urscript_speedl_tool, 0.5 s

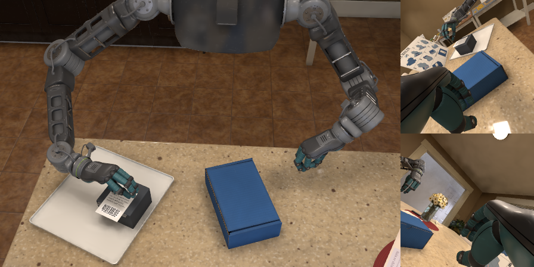R -212 993 697, 67 64 -38, 56 -77 -32, 27, tips 15 26 124, 23 67 125, 6 68 125, -10 40 66. L 293 993 788, -5 100 -3, 98 6 21, 20, tips 15 -29 124, 24 -64 126, 6 -64 125, -10 -40 66. Base. Camera 1150, -1 74 68, 100 2 0

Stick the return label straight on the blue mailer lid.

speedl(in_tool([-0.068, -0.149, -0.153, -0.19, -0.01, 0.02]), a=5) # right
rq_move(184) # right
set_thumb([0.000, 0.000, 0.000]) # right
set_index([0.000, 0.000, 0.000]) # right
set_middle([0.000, 0.000, 0.000]) # right
set_ring([0.000, 0.000, 0.000]) # right
speedl(in_tool([0.000, 0.000, 0.000, 0.00, 0.00, 0.00]), a=5) # left
rq_move(201) # left
set_thumb([0.000, 0.000, 0.000]) # left
set_index([0.000, 0.000, 0.000]) # left
set_middle([0.000, 0.000, 0.000]) # left
set_ring([0.000, 0.000, 0.000]) # left
set_base([0.000, 0.000, 0.000])
